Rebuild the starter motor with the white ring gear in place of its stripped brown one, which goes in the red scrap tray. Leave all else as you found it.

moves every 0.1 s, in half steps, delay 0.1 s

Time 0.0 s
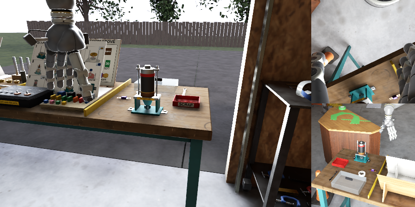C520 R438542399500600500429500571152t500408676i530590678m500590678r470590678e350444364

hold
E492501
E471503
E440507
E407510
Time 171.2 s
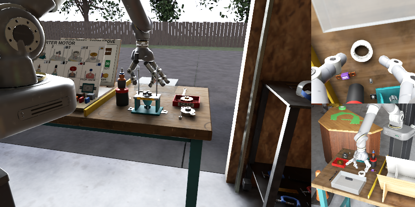C520 R483565511500600500591500459067t500454676i530624657m500544678r470624657e454441434

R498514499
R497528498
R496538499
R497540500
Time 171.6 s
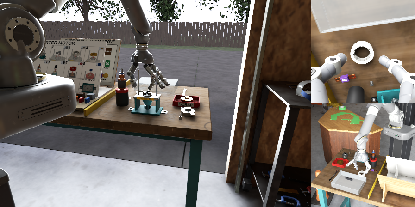C520 R482572511500600500591500459067t500454676i530624657m500544678r470624657e454444436

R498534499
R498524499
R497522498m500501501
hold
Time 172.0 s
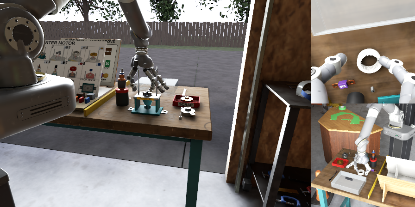C520 R482574511502600500591498459066t500454676i530624657m500544676r470624657e454445438

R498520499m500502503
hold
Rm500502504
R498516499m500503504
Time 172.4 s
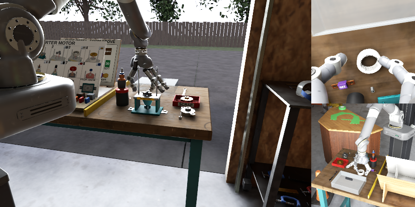C520 R482574511503600499591497459066t500454676i530624657m500543676r470624657e453445438

R497506498m500503504e519502492
R497494498
R501472496
R503452492m500501501
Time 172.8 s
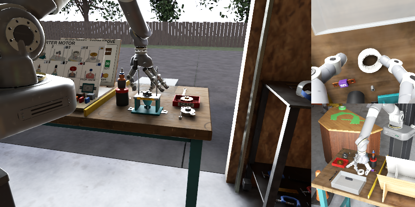C520 R482571511501600499591499459069t500454676i530624657m500546680r470624657e454443436

R512460481m500499499
R516486472m500498498
R515500481
hold
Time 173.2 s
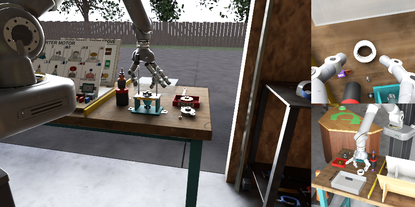C520 R485566507500600500591500459068t500454676i530624657m500545678r470624657e455439432

hold
hold
R501524498
R504546498
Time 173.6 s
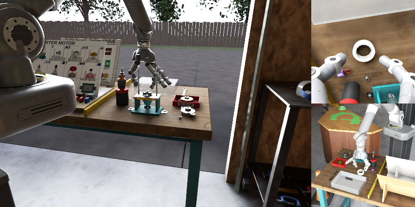C520 R485569506500600500591500459068t500454676i530624657m500545678r470624657e456440432

R503550500
R503538500
R500520500
hold
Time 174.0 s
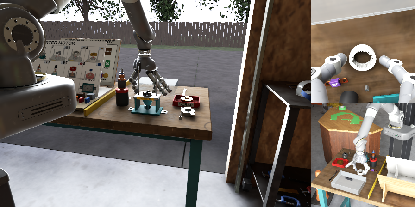C520 R485576506500600500591500459068t500454676i530624657m500545678r470624657e457444435

R500500500
hold
Rt500504500m500496500
Rt500512500m500488500
Rt500512500m500488500
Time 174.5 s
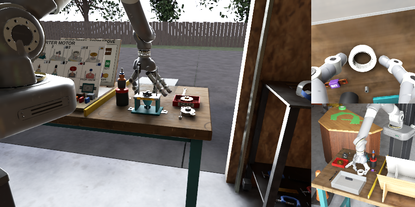C520 R485576506500600500591500459055t500459676i530624657m500538678r470624657e457444435

Rt500503499m500496499
Rt500504499i500497502m500492498r500497502
Rt500508498i500493506m500486496r500493506
Rt500509498i500493506m500485497r500493506
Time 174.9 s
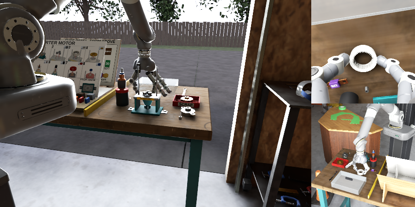C520 R485576506500600500591500459053t500460676i530620661m500536678r470620661e457444435

Rt500511498i500492506m500485497r500492506
R500498500i500492506r500492506
R500484500i500492506r500492506
R498466499i500492505r500492505
